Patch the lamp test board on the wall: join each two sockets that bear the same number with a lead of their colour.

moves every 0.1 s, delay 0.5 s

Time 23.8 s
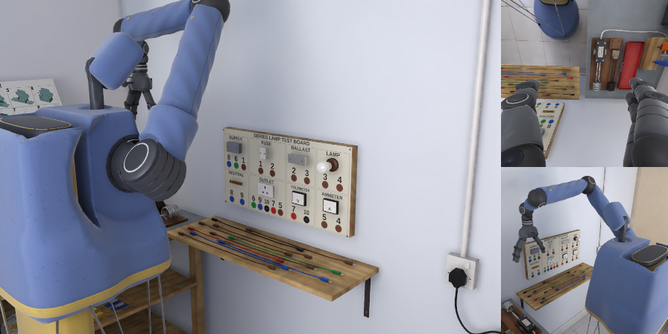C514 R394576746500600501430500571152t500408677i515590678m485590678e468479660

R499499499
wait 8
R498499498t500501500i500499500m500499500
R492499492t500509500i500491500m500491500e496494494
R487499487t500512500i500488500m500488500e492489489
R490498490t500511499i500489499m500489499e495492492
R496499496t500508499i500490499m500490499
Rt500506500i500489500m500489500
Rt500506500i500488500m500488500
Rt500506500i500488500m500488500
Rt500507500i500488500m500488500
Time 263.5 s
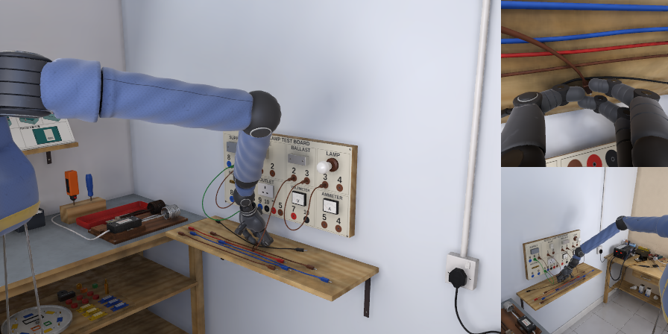C514 R505688714521584550430477568000t500489657i515516660m485500657e500549583

hold
hold
hold
hold
R497487495505502506500t500513492i500484492m500492495
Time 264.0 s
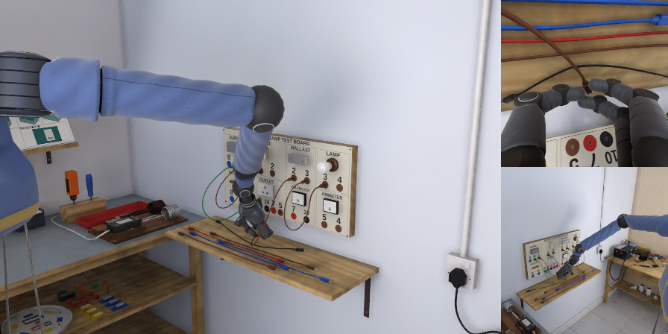C514 R505681714522584550430477568000t500489657i515515661m485499658e502545580

R496475490510505512500t500515490i500483491m500490494e513495465
R498463483512506515500t500516489i500482490m500490493e515493456
R498455481512505515500m500490493e515491449
R502452480512505515500e513491448
R505452481512505515500
R512452484512505515500
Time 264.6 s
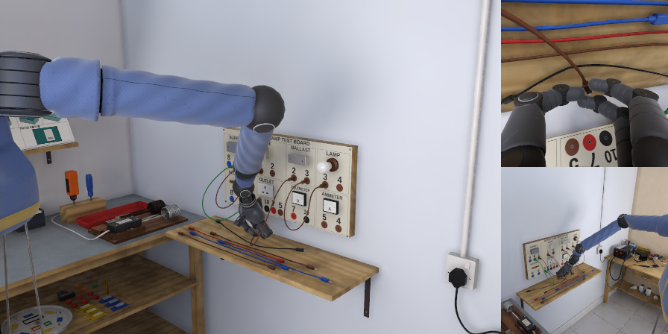C514 R504679713519583552432473568000t500489658i515515661m485499658e503545577

R518455487512505515500
R527462495512505515500
R532472503512505515500
R526482512512505515500e500507501
R516489518511504513500e499510510
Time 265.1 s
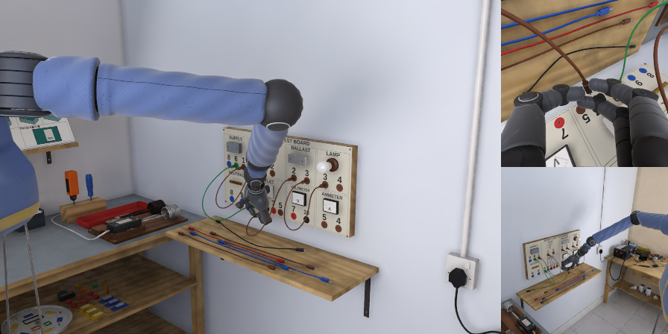C514 R505657704504573568451442565000t500489658i515515661m485498658e511539549

R506493513507503508500
hold
hold
hold
hold
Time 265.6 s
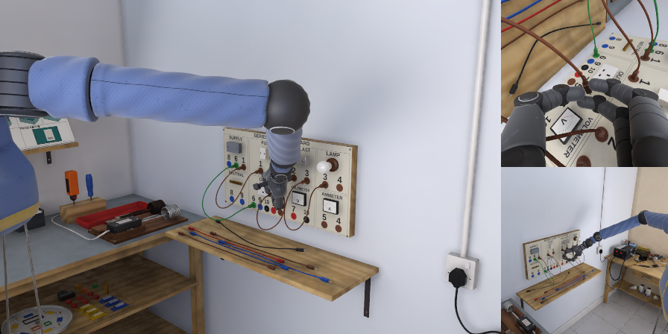C514 R518639704493557582477419554000t500489658i515515661m485498658e513539535

hold
R499499500
hold
hold
R491487511500501502500
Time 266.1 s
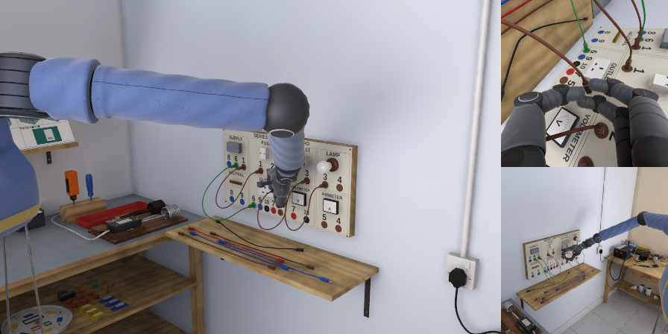C514 R520637707491551585485414549000t500489658i515515661m485498658e513541536

R483476524500501504500
R478473529499502504500
R480476527499502503500
R491484518500501502500
R500493509
